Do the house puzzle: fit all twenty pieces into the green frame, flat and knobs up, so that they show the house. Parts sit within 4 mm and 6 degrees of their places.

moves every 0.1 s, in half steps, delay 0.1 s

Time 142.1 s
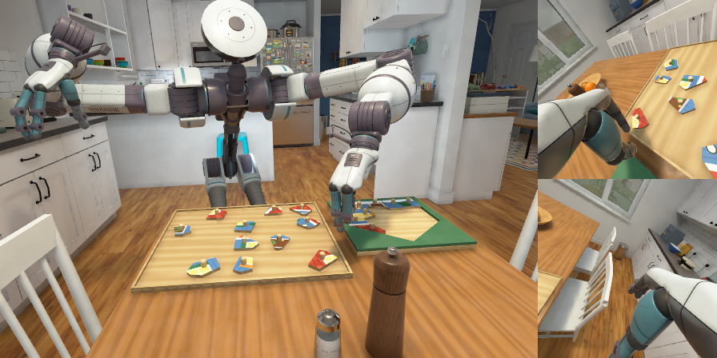C518 R369526443500600500471500404119t521486652i530630654m506630655e297511544 L540581411501600501553499585011t521464653i524420655m509446592e609500528

L452526458498534502500e458550447
L469530473500522500500e469544463
L485522486500510500500e482526479
L495512495498504500500
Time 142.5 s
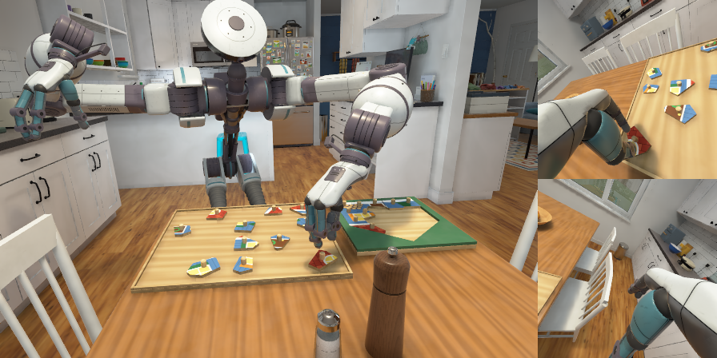C518 R369526443500600500471500404119t521486652i530630654m506630655e297510544 L529586401500600501573499568011t521464653i524420655m508446593e599510516

L500502498
hold
hold
hold
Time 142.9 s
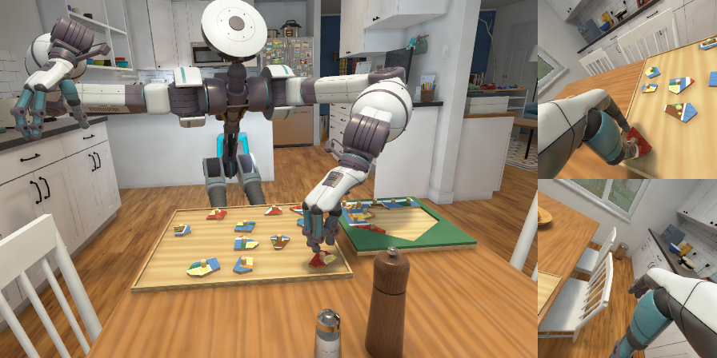C518 R369526443500600500471500404119t521486652i530630654m506630655e297510544 L528587401500600500574500567011t521464653i524420655m508446593e599512515

hold
L500508500
L498514500t500498500
L498520500t500495500i500504500
L500520500t500495500
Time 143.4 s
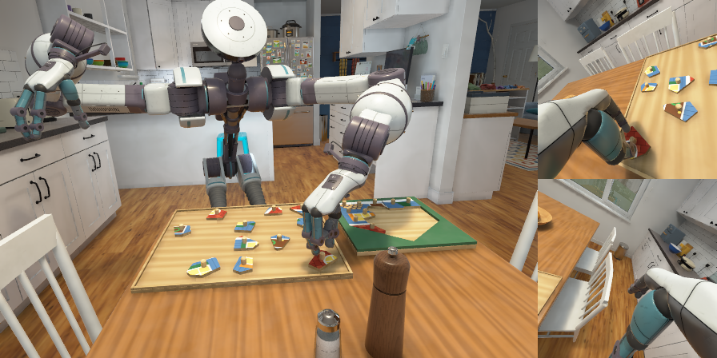C518 R369526443500600500471500404119t521486652i530630654m506630655e297510544 L528589401500600500574500567010t521463653i524420655m508446593e598513515

L500518500t500495500
L500514500t500495500i500504500
L500510500t500495500
L500508500t500495500i500504500
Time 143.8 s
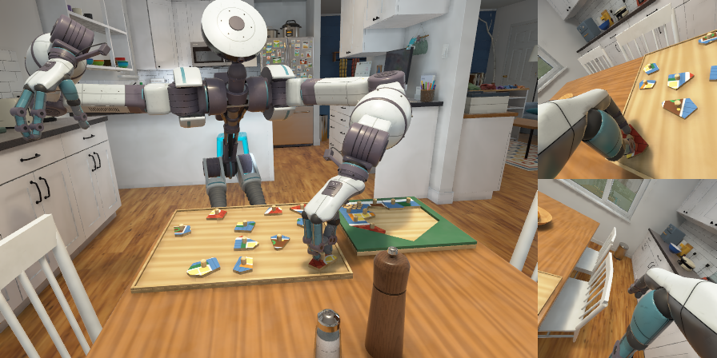C518 R369526443500600500471500404119t521486652i530630654m506630655e297510544 L528593401500600500574500567001t521457653i524425655m508446593e598515515

Lt500499500i500501500
Lt500496498i500503499m500500499
Lt501493497i501507498m500500496
L500498500t501491497i501508497
L500480500m500500496e500484500
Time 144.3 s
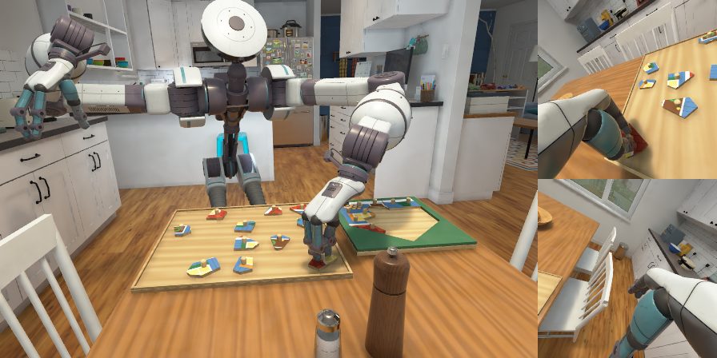C518 R369526443500600500471500404119t521486652i530630654m506630655e297510544 L528593400500600500574500567000t521455653i524427655m508446591e598516515

L502460500t501491498i501508498m500500496e500472500
L509446502500494500500m500500496
L520448511502482500500m500500496
L547464522502462500500m500500496
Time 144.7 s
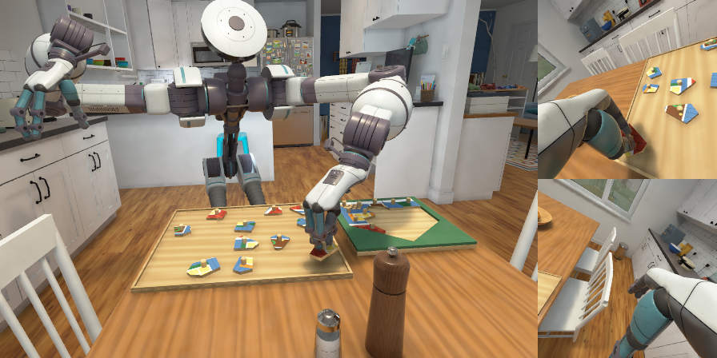C518 R369526443500600500471500404119t521486652i530630654m506630655e297510544 L529585401500600500572500569000t521455653i524427655m509446586e599511516

L573484533500444500500e543428559
L585496539498436500500m500500496e540422564
L583496540498434500500e533438555
L580500538500434500500e536478554
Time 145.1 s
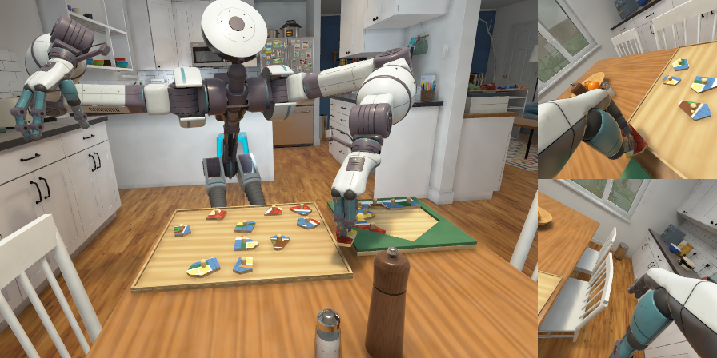C518 R369526443500600500471500404119t521486652i530630654m506630655e297511544 L544582408500600500540500592000t521455653i524427655m509445581e607497526

L589500541502428500500m500499498e550528560
Re500500500 L598504545502422498500e550552560
L604498544499418496500
L600500545499420496500
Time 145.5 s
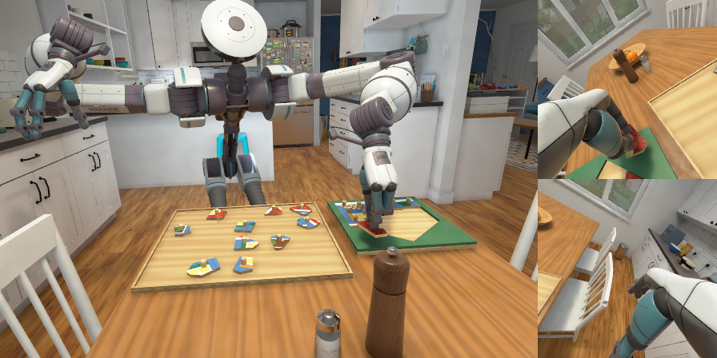C518 R369526443501600500471500404119t521486652i530630654m506630655e297510544 L563582417499600500487500599000t521455653i524427655m509445579e616499539

L584504537500432498500
L567518530502446498500e506506509
L544530518504464497500e500506498
L526536509502480498500e496510491
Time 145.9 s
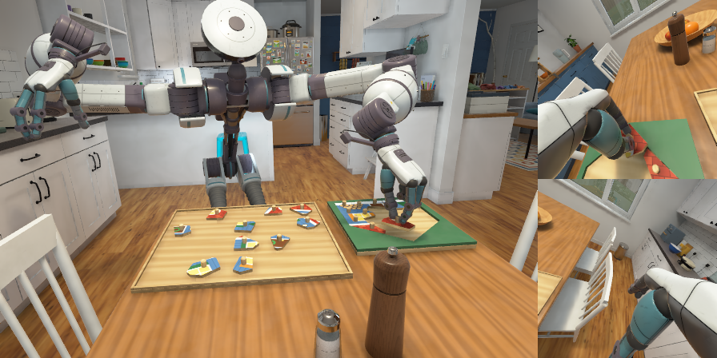C518 R369526443501600500471500404119t521486652i530630654m506630655e297510544 L580584424499600499445500583000t521455653i524427655m509444579e620502546

L511532504502490498500
L502520502
hold
hold
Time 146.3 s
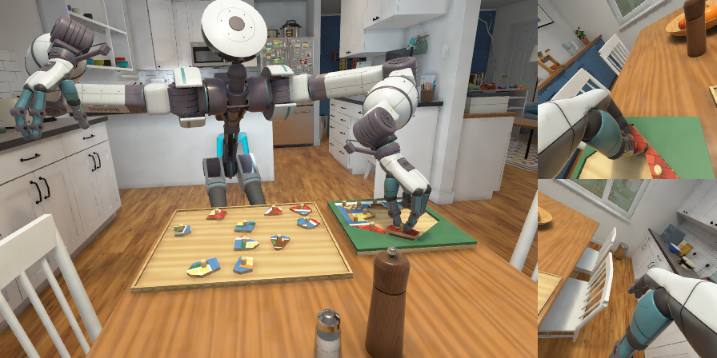C518 R369526443500600500471500404119t521486652i530630654m506630655e297510544 L582589425500600500439500580000t521455653i524427655m509444579e620504545

L500500502
hold
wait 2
L500500500500504500500
L498502500500508500500
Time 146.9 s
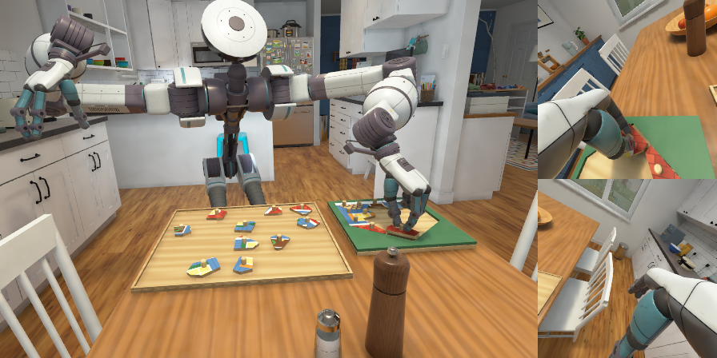C518 R369526443500600500471500404119t521486652i530630654m506630655e297510544 L582589425500600500440500580000t521455653i524427655m509444579e620504545

hold
L500504500
L500504500
L500506500
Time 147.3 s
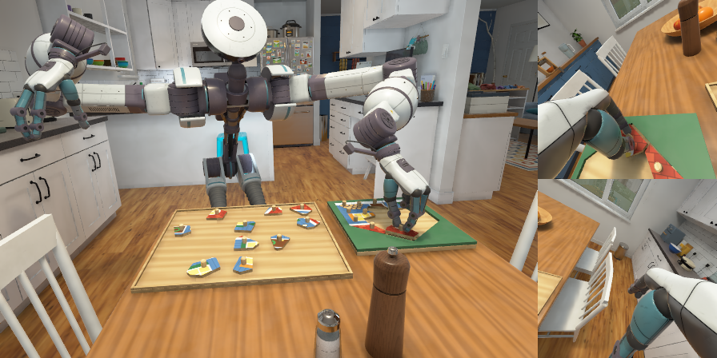C518 R369526443500600500471500404119t521486652i530630654m506630655e297510544 L582590425500600500442500582000t521455653i524427655m509444579e620504545

L500508500
L500508500
L500508500
L500506498
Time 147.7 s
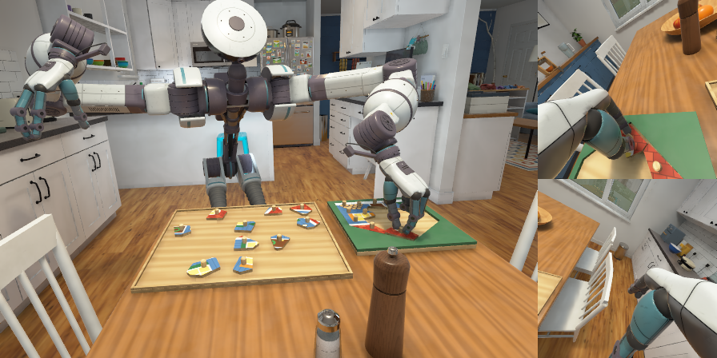C518 R369526443500600500471500404119t521486652i530630654m506630655e297510544 L582591425500600500442500582000t521455653i524427655m509444579e620505545

L497504496
L497502494
L497502496
hold
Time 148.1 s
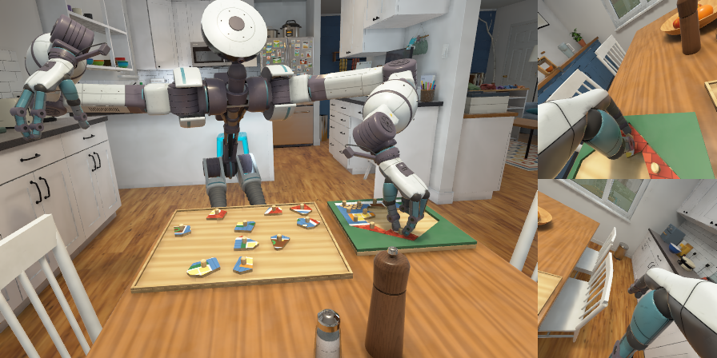C518 R369526443500600500471500404119t521486652i530630654m506630655e297510544 L581592424500600500442500582000t521455653i524427655m509444579e620506544

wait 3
L500500498t501496499i501504499
Lt501500500i500501500
L500498498t500501500i500499500
hold
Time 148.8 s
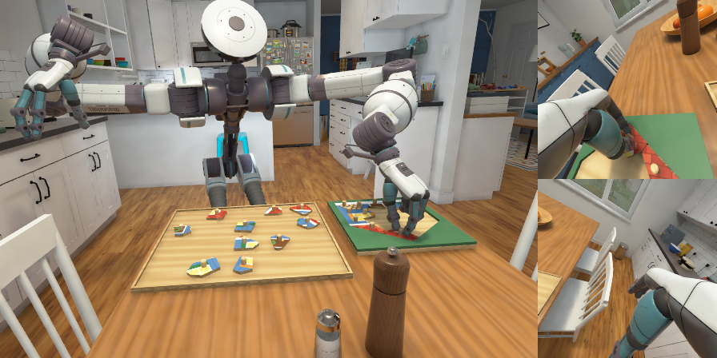C518 R369526443500600500471500404119t521486652i530630654m506630655e297510544 L581592424500600500442500582000t521455653i524426655m509444579e620506544

Lt500501500i500499500
Li500499500
L500496500t500505500i499495500m500500501
L500492500t500507500i499493500m500499504
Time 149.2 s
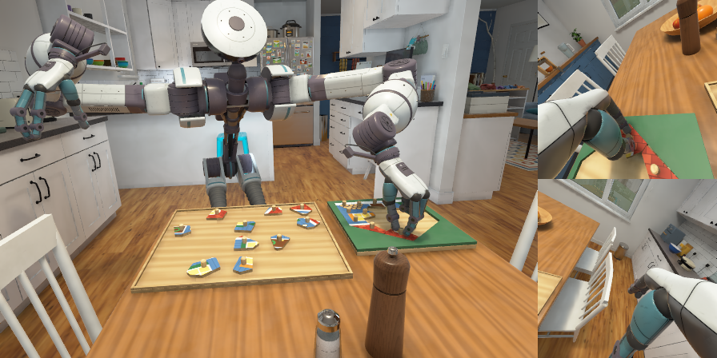C518 R369526443500600500471500404119t521486652i530630654m506630655e297510544 L581592424500600500442500582002t521457654i524425655m509444579e620506544

L500478500i499495500m500501505
L498466502i500499500m500501509e501482506
Re500504498 L489456504500502500500m500501506e501474504
L475456509500506500500m500499505e498474502
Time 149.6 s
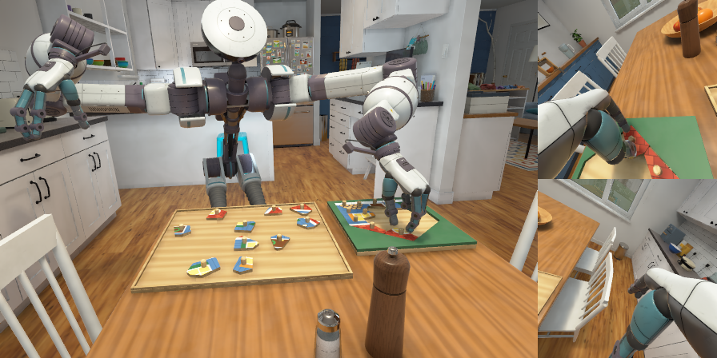C518 R369526443500600500471500404119t521486652i530630654m506630655e297510544 L581588424500600500442500582011t521464653i523419655m509445585e620504545

L441472521500512500500m500500503e498484502
L410486531500520500500m500500503e498490498
L385498539502526500500e492492487
L374500544502528500500m500500502e488494480
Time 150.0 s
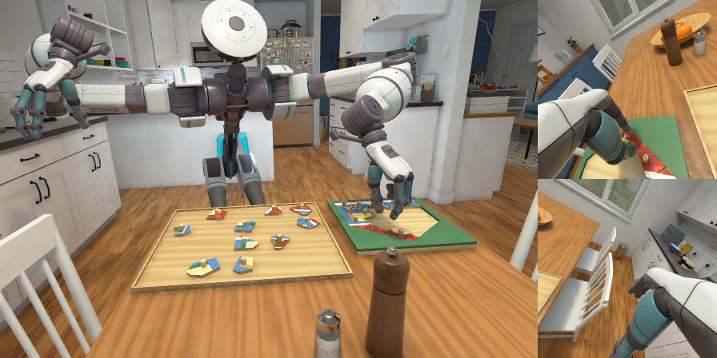C518 R369526443500600500471500404119t521486652i530630654m506630655e297511544 L570581428500600500450501586011t521464653i523420655m509445590e620500545

L368500545500528502500m500500502e485494476
L368500545500528502500e482494471
L370500546502528502500e477494464
L368500547502528502500e472494456
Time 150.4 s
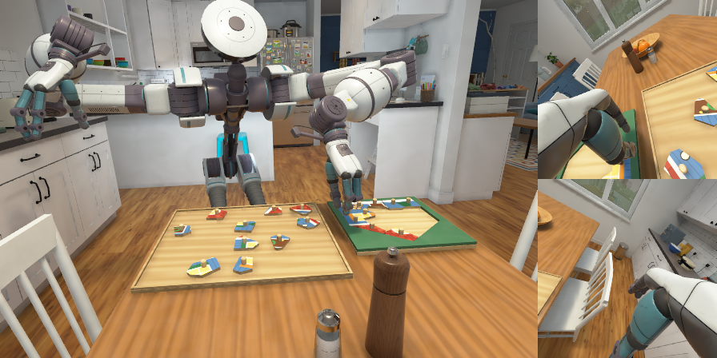C518 R369526443500600500471500404119t521486652i530630654m506630655e297511544 L543581437501600499468501595011t521464653i523420655m509445593e617498540

L370500544500528502500e465490452
L370500544500528502500e460494446
L370502546502528502500e453496442
L370500544502528502500e446496437
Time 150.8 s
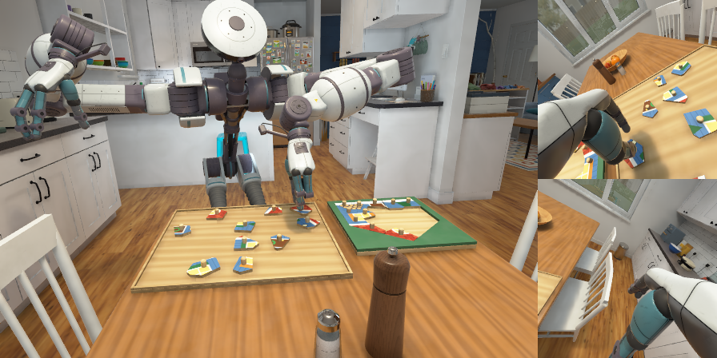C518 R369526443500600500471500404119t521486652i530630654m506630655e297511544 L515581447501600499488501599011t521464653i523420655m509445593e609497530

L370500544500528502500e444496437
L370500544500528502500e437498436
L372502546500528500500e431498433
L376502543500528500500e427500436
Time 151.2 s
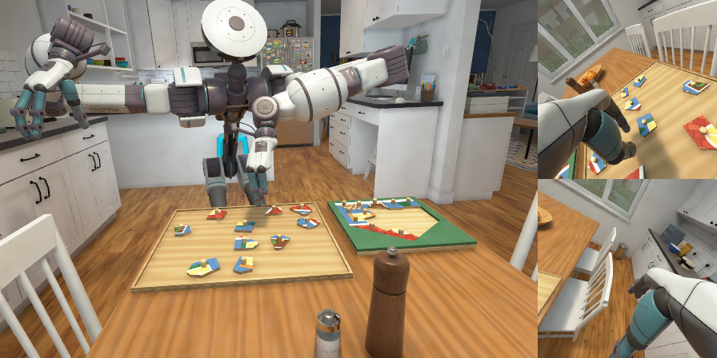C518 R369526443500600500471500404119t521486652i530630654m506630655e297511544 L487581457500600500508500600011t521464653i523420655m509445593e597496516

L387508539500526502500e431504444
L405516534500522502500e440512452
L431524525500516502500e453518464
L456528516500510502500
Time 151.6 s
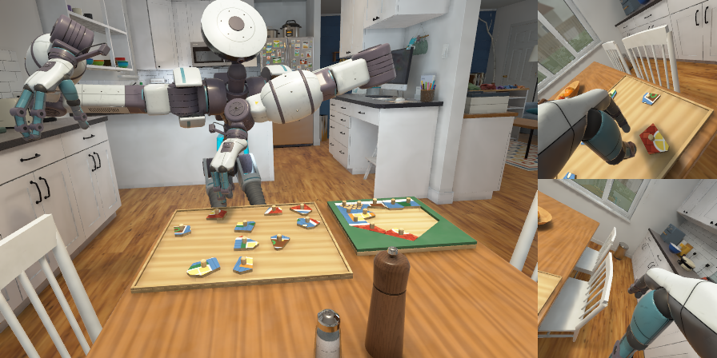C518 R369526443500600500471500404119t521486652i530630654m506630655e297511544 L464583466501600500526500596011t521464653i523420655m509445593e582496504

L477522508
L491514504
hold
hold
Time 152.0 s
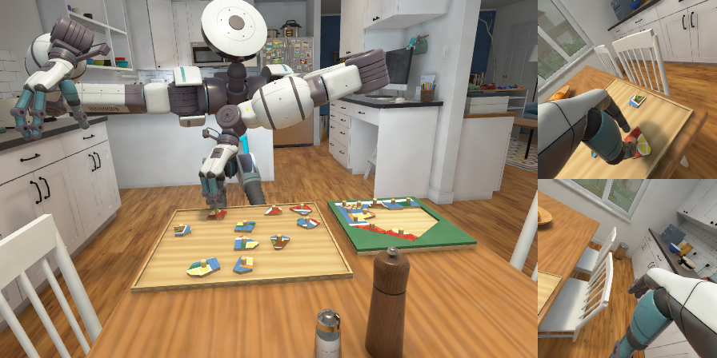C518 R369526443500600500471500404119t521486652i530630654m506630655e297510544 L457587468500600500531500595011t521464653i523420655m509445593e577500500

hold
hold
hold
L500508500
L500514502t500497500i500502500
